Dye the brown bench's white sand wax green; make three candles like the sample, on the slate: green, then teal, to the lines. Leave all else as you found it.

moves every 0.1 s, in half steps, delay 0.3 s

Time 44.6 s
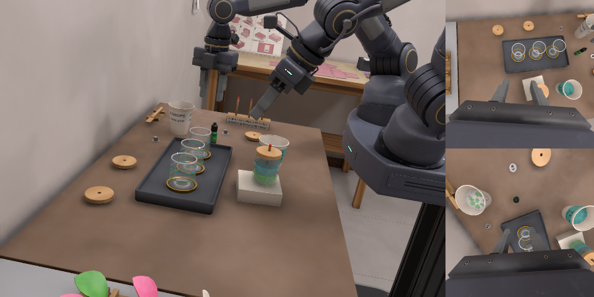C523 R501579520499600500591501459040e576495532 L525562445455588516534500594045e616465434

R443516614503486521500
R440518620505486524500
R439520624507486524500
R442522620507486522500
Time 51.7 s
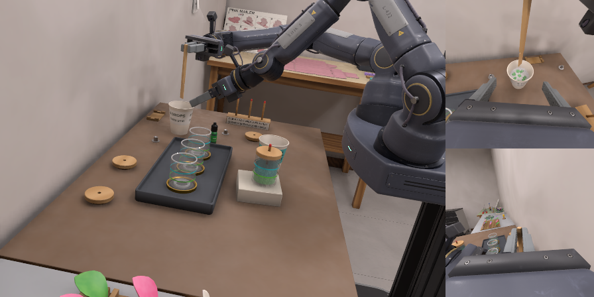C523 R480552547455500411411500545011e579539625 L494587542426559532540500592099e585491516

L482540506
L475554509500500502500
L469562511
L469562511
L469552511
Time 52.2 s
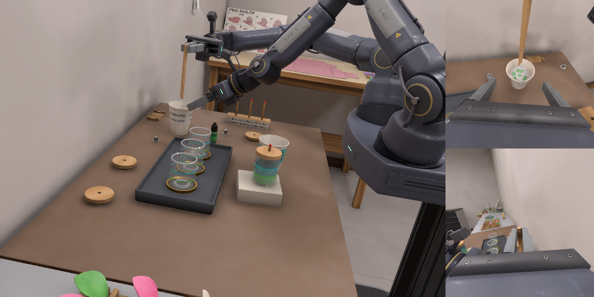C523 R480552547455500411411500545011e579539625 L491593544426559532540500592099e581498520

L471540512e477552513
L471528512e480544508
L473522510e479536501
L480516506e482526498
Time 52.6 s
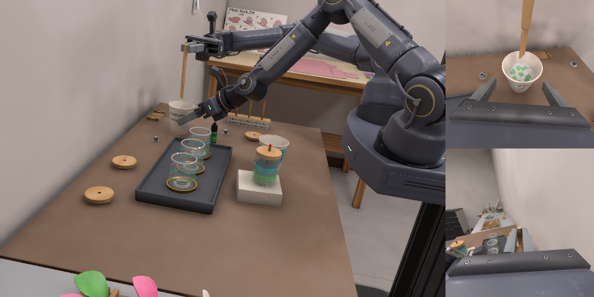C523 R479552547455500411411500545011e579539625 L484605546426559532540500592099e575508523

L489510504e488516499
L496502501e492508498
hold
hold
